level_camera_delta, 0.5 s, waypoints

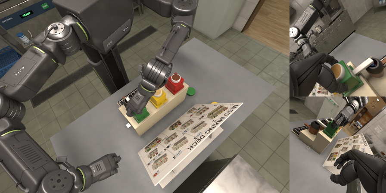R -182 549 21, 0 100 0, 84 0 55, 22, tips 13 22 104, 20 57 105, 6 56 105, -9 34 55, -18 33 50. L -84 528 230, -1 100 2, 77 0 64, 50, tips 12 -7 105, 20 -69 105, 6 -70 105, -8 -35 47, -18 -35 43. Base. Camera 750, -9 88 47, 99 10 0

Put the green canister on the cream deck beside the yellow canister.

R500500500500500500501t500500500i500501500m500500500r500500500l499500500 L501505500500500500486t504468493i499516498m500516496r500500500l500500500 B500500500
